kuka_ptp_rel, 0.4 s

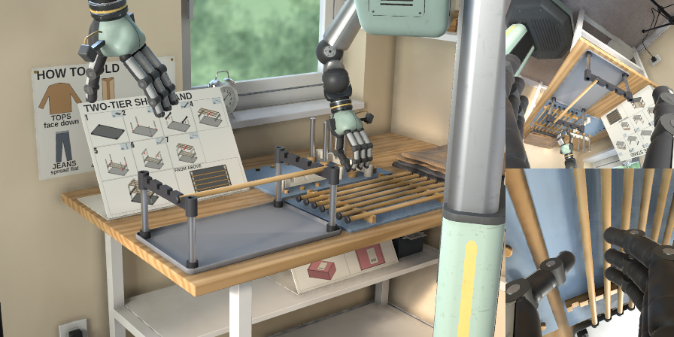R joints 61 76 -121 93 -44 8 -39, 206 -466 81, -30 23 -93, -73 57 38, 29, tips 0 -24 145, 23 22 147, 0 23 147, -23 23 146. L joints 126 68 -132 108 -71 23 -60, 461 361 405, -4 -26 -97, 99 -14 0, 126, tips 0 76 145, 23 -74 147, 0 -74 147, -23 -74 147. Torso joints 928. Base. Camera -114 1518 666, 28 -92 -29, -96 -29 1

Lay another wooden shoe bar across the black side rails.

R: PTP_REL {A1 -2.15, A2 -1.83, A3 -0.25, A4 -2.46, A5 2.52, A6 0.99, A7 -0.23}
R: GRIP(29.2)
L: PTP_REL {A1 0.05, A2 0.03, A3 0.02, A4 0.10, A5 -0.04, A6 -0.03, A7 0.06}
